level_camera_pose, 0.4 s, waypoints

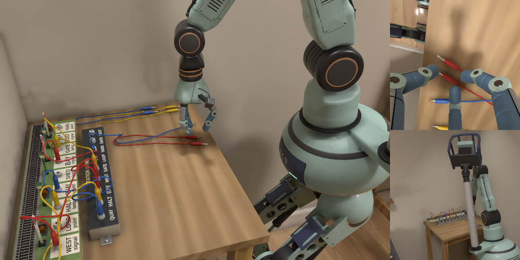R -4 547 844, 3 100 -1, -100 3 0, 30, tips 0 -34 147, 15 9 147, -15 9 146. Base. Camera 612, 0 55 83, 100 0 0
R499637461503600499400503500030t500500500i500500500m500500500 B500500500

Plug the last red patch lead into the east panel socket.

R500649461504600499400504505029
